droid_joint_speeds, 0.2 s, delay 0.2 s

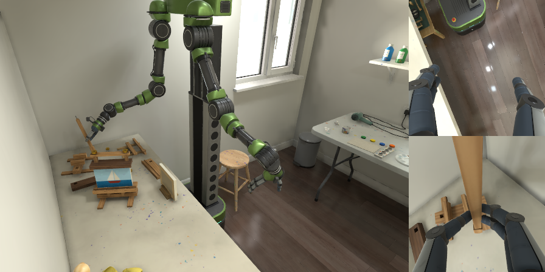R joints 9 1 76 56 -35 67, 619 -275 152, 59 -24 -77, -54 -82 -16, 10, tips 0 -15 144, 12 13 146, -12 13 146. L joints 88 30 50 -36 -80 -116, 35 736 173, -2 -31 -95, -88 46 -13, 126, tips 0 75 145, 12 -74 147, -12 -74 147. Torso joints 816. Base. Camera 810 1339 955, -50 -72 -47, -83 56 1

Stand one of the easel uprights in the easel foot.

[0.01, 0.19, -0.44, 0.59, 0.12, -1.18, 1.00, 0.000, 0.000, 0.000, 0.000, 0.000, 0.000, 0.000, 0.000, 0.000, 0.00, 0.00, 0.00, 0.00, 0.00, 0.00, 0.00, 0.000, 0.000, 0.000, 0.000, 0.000, 0.000, 0.000, 0.000, 0.000, 0.000, 0.000, 0.000, 0.00]
